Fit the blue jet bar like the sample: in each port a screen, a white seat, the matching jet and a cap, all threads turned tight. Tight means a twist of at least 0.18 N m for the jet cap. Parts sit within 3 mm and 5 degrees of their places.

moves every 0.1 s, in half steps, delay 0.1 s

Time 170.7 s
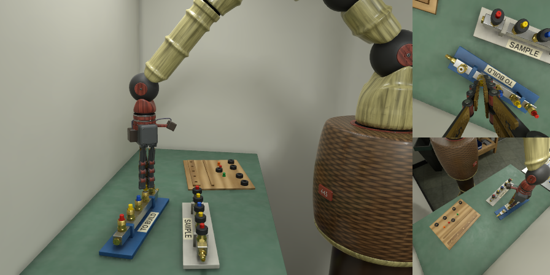C514 R456595493500600500544500410008e532452490

R502506499
R502504499
R502502499
hold
Re484508498
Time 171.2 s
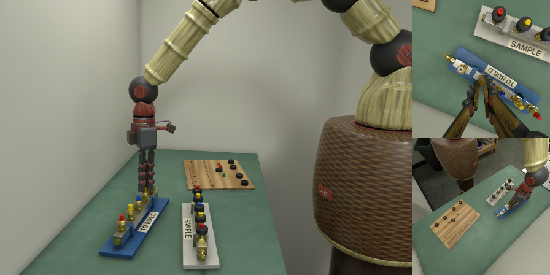C514 R456597493500600500544500410008e531453490

hold
hold
R504498498500502500512
hold
R504496498500500500500
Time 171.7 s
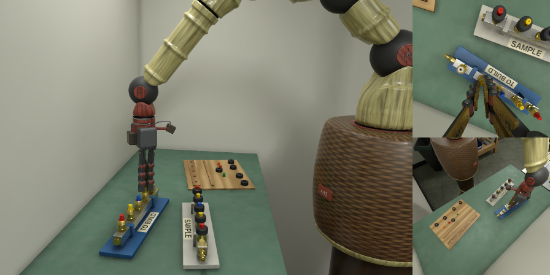C514 R456597493500600500543500410008e530453490

hold
hold
hold
hold
hold
R507476506
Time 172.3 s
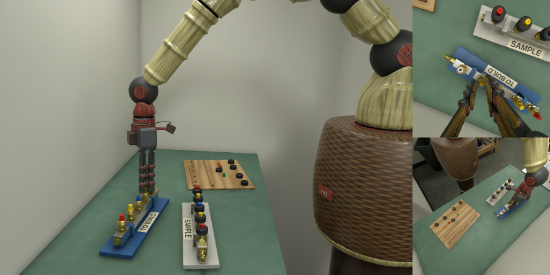C514 R456597493500600500543500410020e530453490

R514456518500496500500
R531460550500484500500
R549482579500472500500
R556496596500464500500
R555496599500464500500
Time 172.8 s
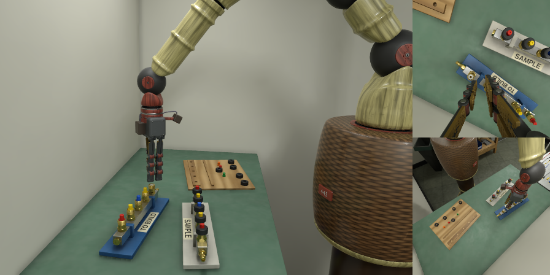C514 R462591503500600500553500415020e535446496

R557498598500464500500
R558496595502464499500
R558494595502464499500
R560496594502462499500
R558496595502462499500
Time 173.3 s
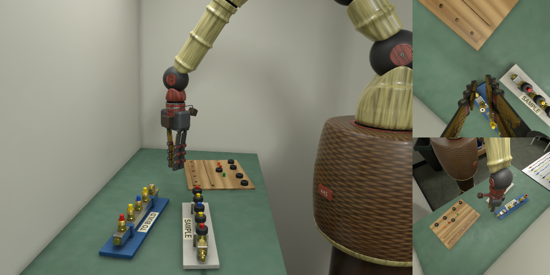C514 R477591530500600499578500438020e542441511

R556496596502464499500
R556496596502464499500
R558496595502464499500
R558496595500464500500
R558496595500464500500
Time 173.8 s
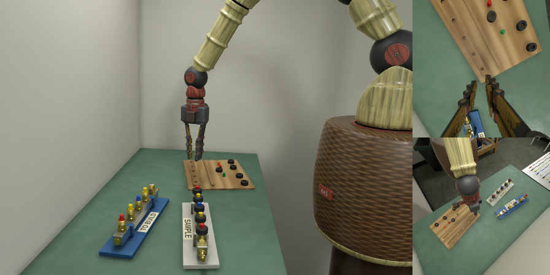C514 R493591559500600500596500472020e552440530

R557498598502464499500
R556498596502464499500
R556504596502464499500
R555512594502464499500
R553526589502462499500
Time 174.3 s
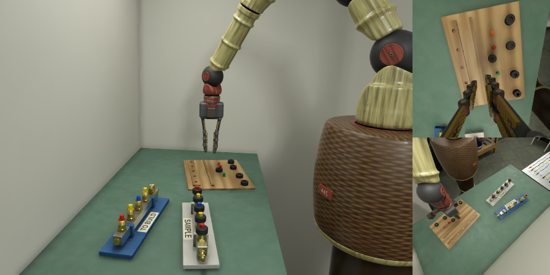C514 R507592583500600499600500502020e559442542

R548538580503462501500
R538552556503464501500
R524556531502466499500
R512546513502472499500
R503530503503478501500
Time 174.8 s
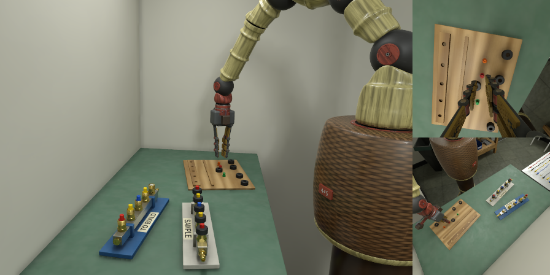C514 R518604602500600499593500536020e562452555

R501512497
hold
R502496499500500500500
hold
hold
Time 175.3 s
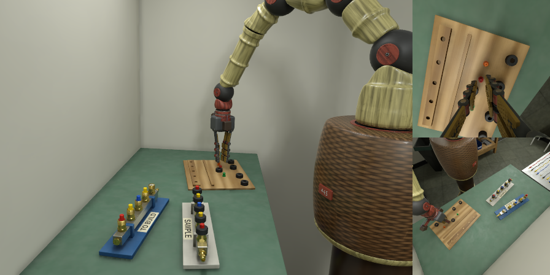C514 R518609603500600500589500545020e561456556

hold
hold
R501506497
R501516497
R501522497
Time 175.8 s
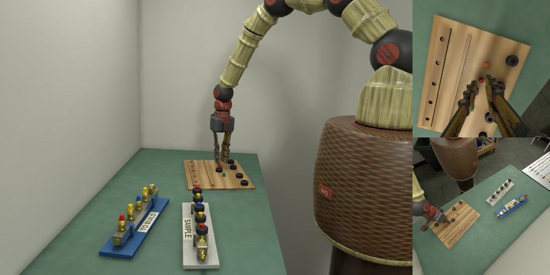C514 R518610603500600500589500545020e561457556

R501520497
R503516497
R502508499
hold
hold
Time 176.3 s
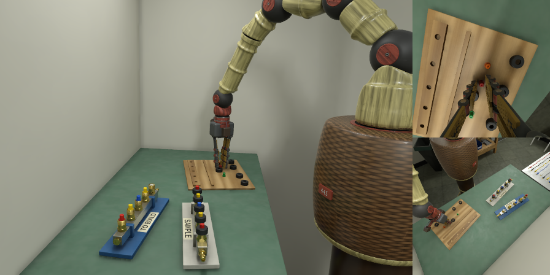C514 R517615603500600500589500545020e560461557

R504496498500500500488
hold
hold
hold
hold
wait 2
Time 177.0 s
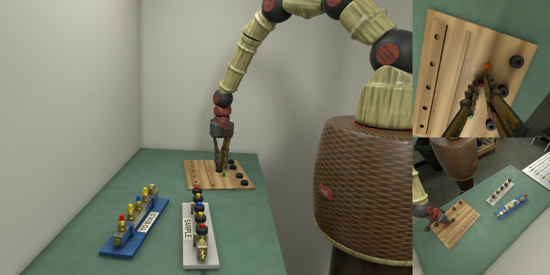C514 R518615603500600500589500545011e560461557

hold
hold
R502496499501500502497
hold
hold
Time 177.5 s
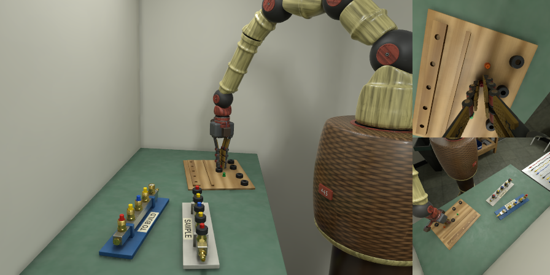C514 R517615603500600500589500545008e560461557

hold
hold
hold
hold
R503474497
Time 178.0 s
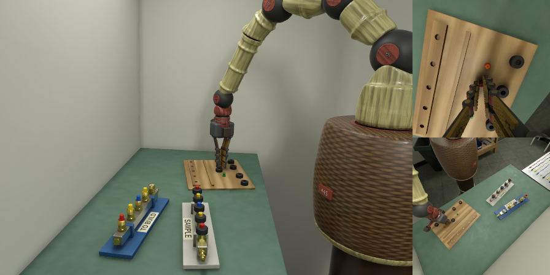C514 R517615603500600500589500545008e560461557

R500448496
R494420490500496500500
R489412472499494498500
R472418453500492500500
R461436431500492500500
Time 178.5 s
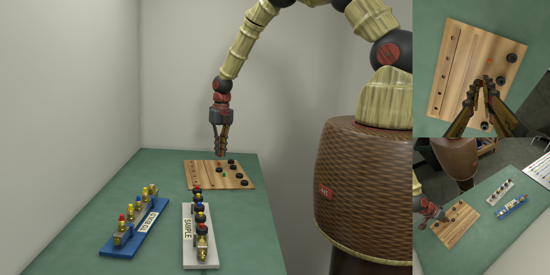C514 R515599599500600500588500547008e562450552

R452458418499492498500
R448474413499492498500
R447488411498492501500
R447494411498492501500
R448496409498492501500
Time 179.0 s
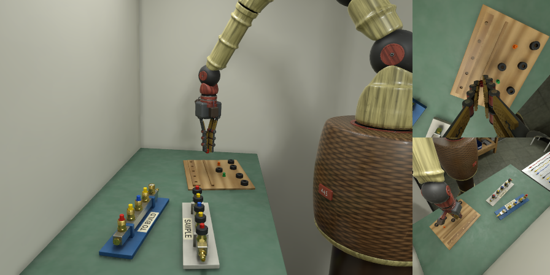C514 R500591574500600501584499555008e555441535

R448496409498492501500
R448496409498492501500
R446496410500492500500
R446496410500492500500
R448498409498492501500
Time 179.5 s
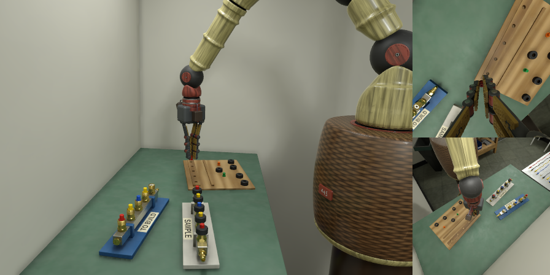C514 R486591552501600501580499560007e548441524

R448498409499492503500
R446496410499492503500
R446496410498492501500
R447496411498492501500
R449496413498492501500
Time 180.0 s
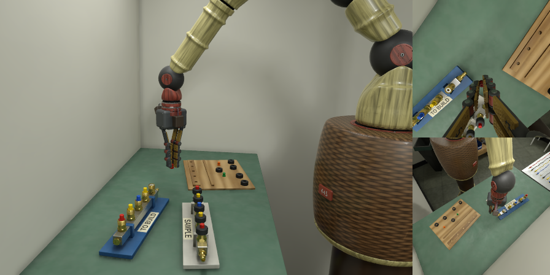C514 R471591527501600501575499566007e540444510

R452498418499492503500
R461506430498492501500
R469512446498492501500
R482516466499494503500
R494516485501496502500
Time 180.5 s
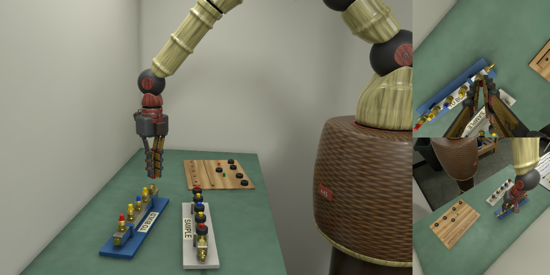C514 R459593508501600500570499571007e533449499

R500510496
hold
R504496498498500501500
hold
hold
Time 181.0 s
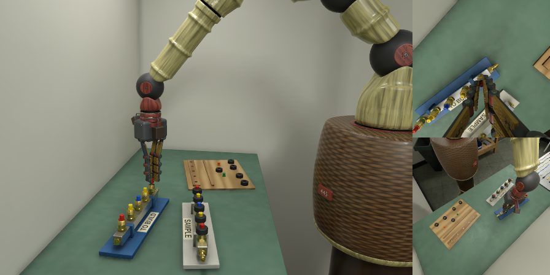C514 R459596507500600500569500572007e532452498

hold
R502498499
R500502500
R500504500
R502506499
R504504498
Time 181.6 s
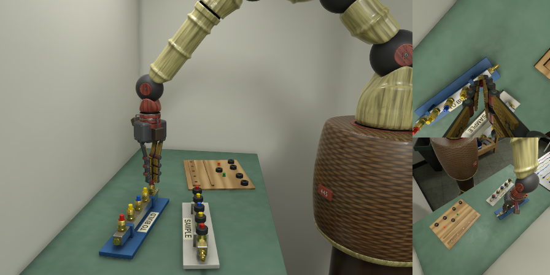C514 R458597508500600500569500572007e532453498

R504502498
hold
R504498498
hold
hold
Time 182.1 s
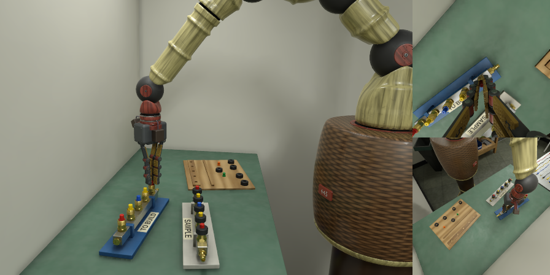C514 R458598508500600500569500572007e531453498

R504498498500500500512
hold
hold
hold
hold
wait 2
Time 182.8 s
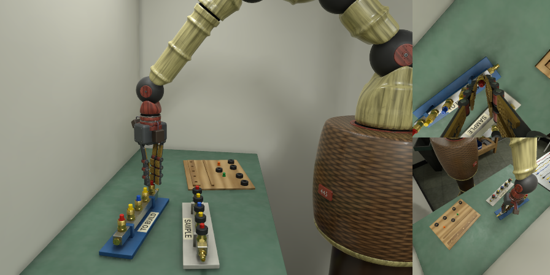C514 R459598508500600500569500572020e531454498

hold
R507474501
R516456508501500502517
R545460527501502502500
R578482544500504500500
R591494554499506498500
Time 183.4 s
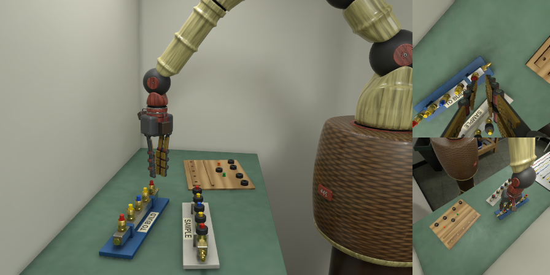C514 R465592512500600500570500572021e535447500

R592496556499506498500
R592498556501506497500
R592496556502506499500
R593496555502506499500
R595496554500506500500
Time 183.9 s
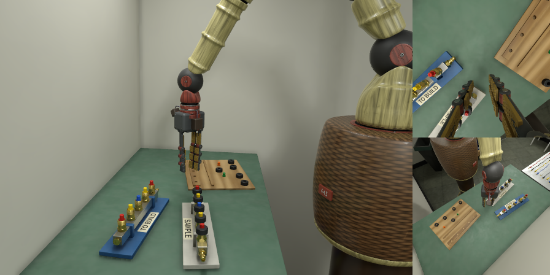C514 R489592527499600500574501568037e546437509

R593496555499506498500
R592496558501506497500
R592498556501508497500
R591500554502508499500
R591504554502506499500
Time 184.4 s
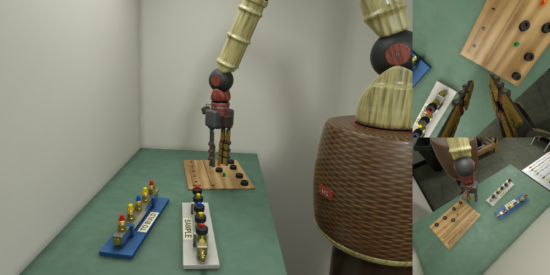C514 R514592543500600499578501563037e558431520

R591512554501506497500
R584526552501506497500
R576540545502506499500
R553548530502506499500
R533550517502506499500
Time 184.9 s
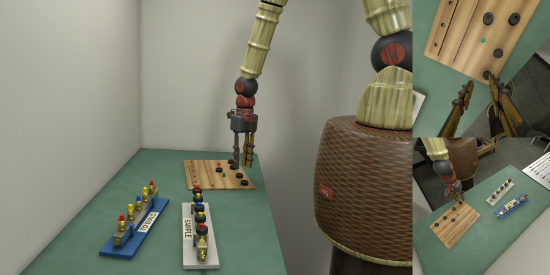C514 R536600557500600499581501558037e567433532

R516542507502504499500
R507528501
R502512499502502499500
Re487502512
hold
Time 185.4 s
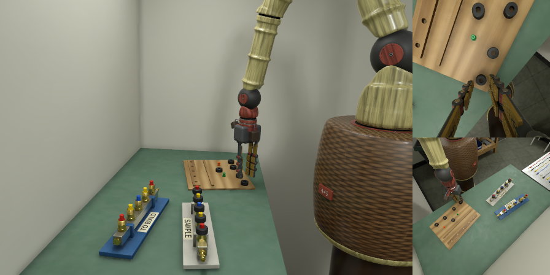C514 R539608559500600500583500556037e565440537

hold
hold
R504508498
R502520499
R502526499
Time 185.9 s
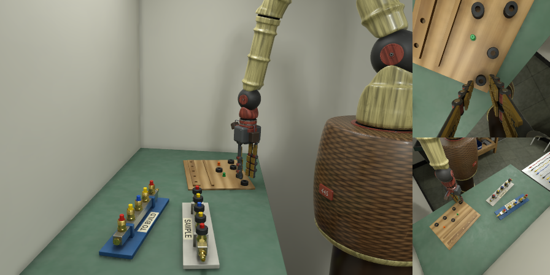C514 R539610559501600500583499555037e564441538

R502522499
R502516499
R503510497
hold
R502498499
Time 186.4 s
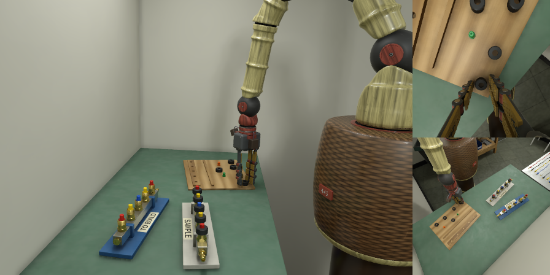C514 R539616559501600500583499555037e561446540

hold
R502496499501500502486
R502496499
hold
hold
hold
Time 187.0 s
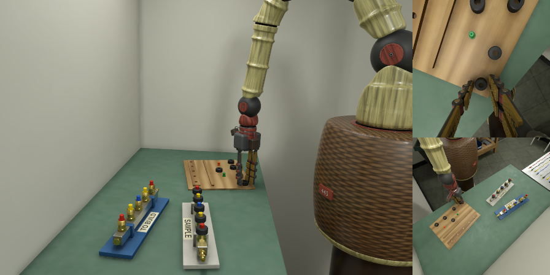C514 R539616559500600500583500555036e561446540

hold
hold
hold
R502496499500500500494
hold
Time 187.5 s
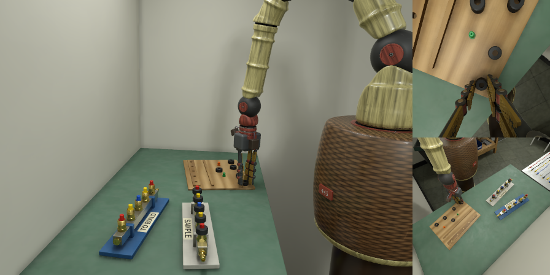C514 R539616559500600500583500555027e561446540

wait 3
R502498499
hold
hold
R501474497
R497448493500498500500
R485424480500492500500
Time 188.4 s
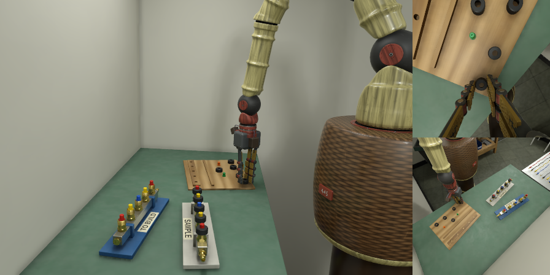C514 R538612559500600501583500556027e562445539

R474414463499486498500
R459420446497482499500
R449436432497482499500
R441454423498482501500
R436466418498482501500
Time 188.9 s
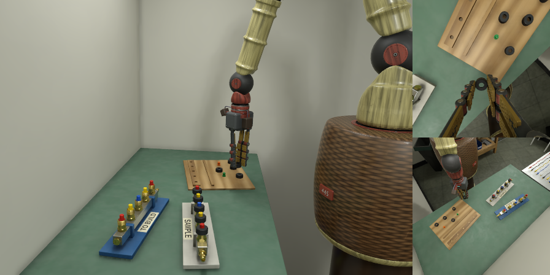C514 R528593546500600501575499566027e564429525

R434476417498482501500
R433482415498482501500
R434490412498482501500
R432494413498480501500
R434496412498480501500
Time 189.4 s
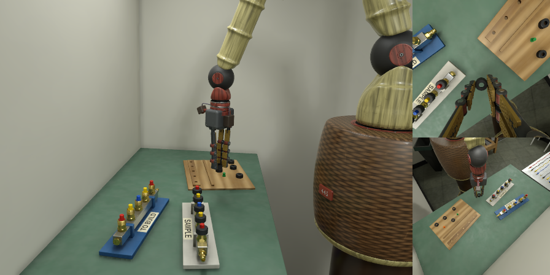C514 R510589523500600501562499578027e557427509

R432498413498482501500
R432498413498482501500
R432498413498482501500
R434498412496482502500
R434498412496482502500
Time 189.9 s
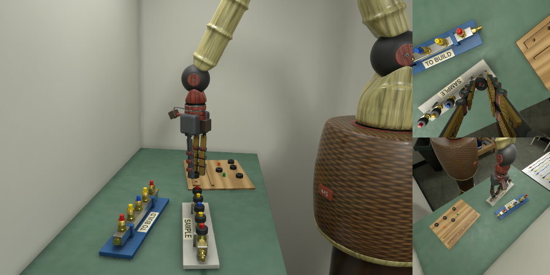C514 R491589500501600501548499588027e549431495

R432498413499482503500
R432498413499482503500
R432498413498482501500
R433498415498482501500
R433498415499482503500
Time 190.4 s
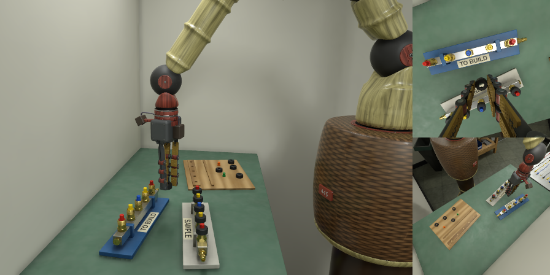C514 R472589476501600500533499594027e541438482

R434498417499482503500
R435496419498482501500
R440500421498482501500
R447506433499482503500
R460512449499482503500
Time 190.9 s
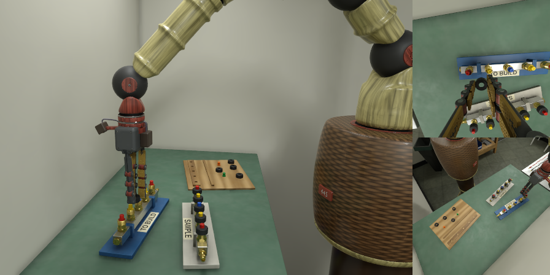C514 R454589454501600501516499599027e533449469

R477516470499486503500
R491518489498490501500
R499512498
hold
hold
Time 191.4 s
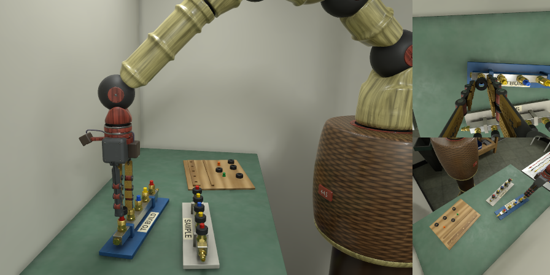C514 R449594448501600500507500600027e529457465

hold
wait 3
R502496504
hold
hold
hold
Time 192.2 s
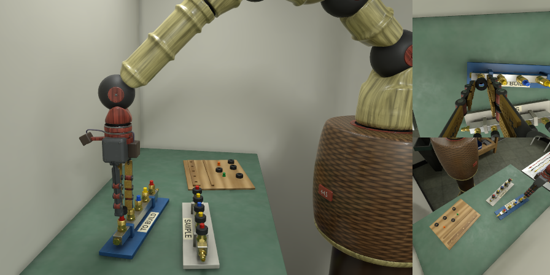C514 R449594448500600500507500600027e529457465

R503498501
R504502500
R504516500
R503526501
R501524502
R501514502
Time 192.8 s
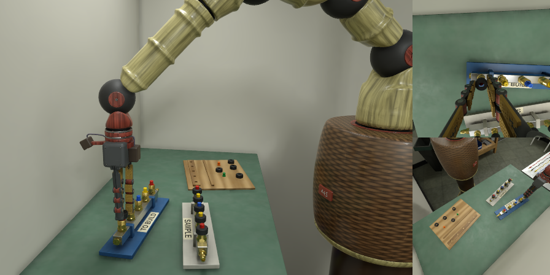C514 R449598448501600500507500600027e528461465

hold
R503498503
hold
hold
R503498503501544502500
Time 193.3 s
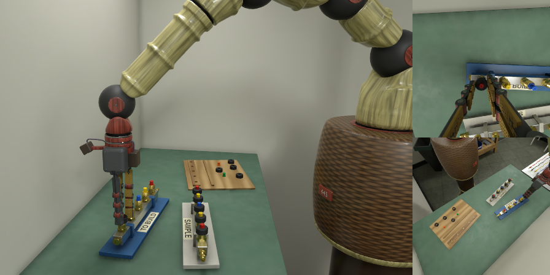C514 R449599448500600500507500600027e528461465

R503498503501590502500
R502498504502608499500
R502498504502610499500
R502498504500612500500
R502498504500610500500
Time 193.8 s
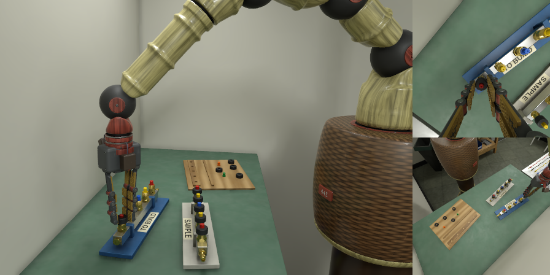C514 R449599448500600500579500561027e528461465

R502498504502610499500
R502498504502610499500
R503498503500610500500
R504498505500610500500
R504498505500610500500
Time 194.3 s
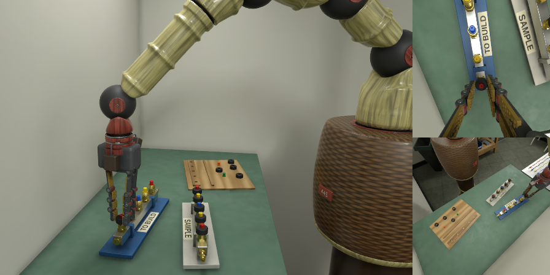C514 R449599448499600500593500464027e528461465

R504498505500610500500
R504498505500610500500
R504498505500610500500
R504498505500610500500
R504498505500610500500
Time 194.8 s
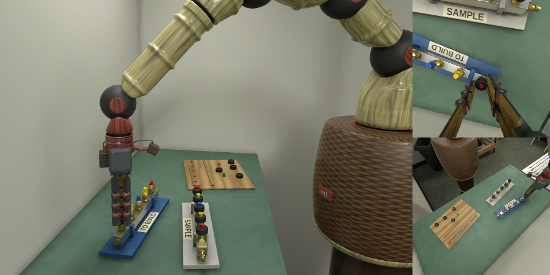C514 R449600448499600500517500401027e528461465

R503498503500610500500
R503498503502610499500
R503498503502610499500
R503498503500610500500
R503498503500610500500
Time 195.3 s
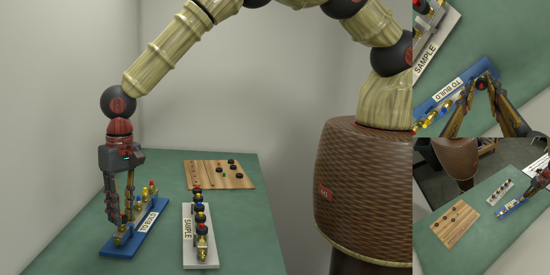C514 R449600448499600500424499435027e528461465

R503498503500610500500
R503498503500610500500
R503498503499610498500
R503498503499608498500
R503498503502610499500
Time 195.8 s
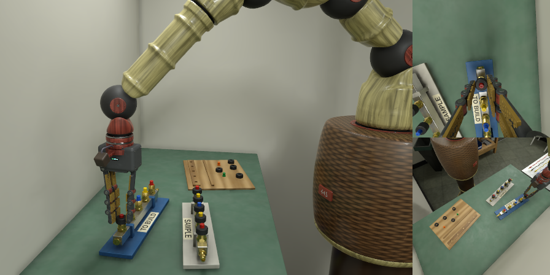C514 R449600448499600500409500541027e528461465

R503498503502610499500
R503498503500602500500
R503498503500564500500
hold
R503498503500504500500
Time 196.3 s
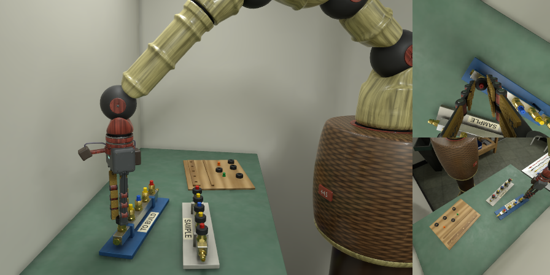C514 R449600448499600500456500590027e528461465

hold
hold
R503496501500500500500
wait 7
R503496501500500500510
R503496501500500500509
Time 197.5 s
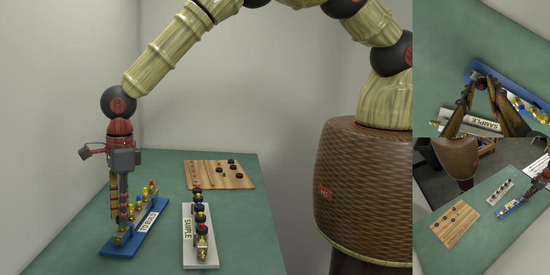C514 R449600448499600500457500590027e528461465

hold
hold
hold
R501498502500470500500
R502498504499426498500
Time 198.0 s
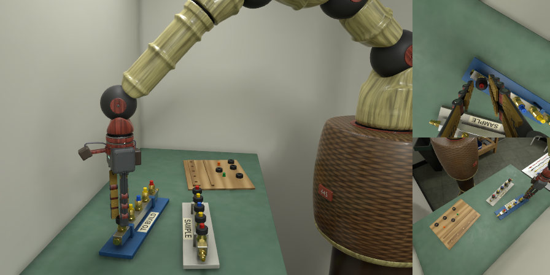C514 R450600448499600500455500589036e528461465

R502498504499398498500
R502496504500390500500
R503496503500390500500
R503494501498390501500
R503496501498390501500
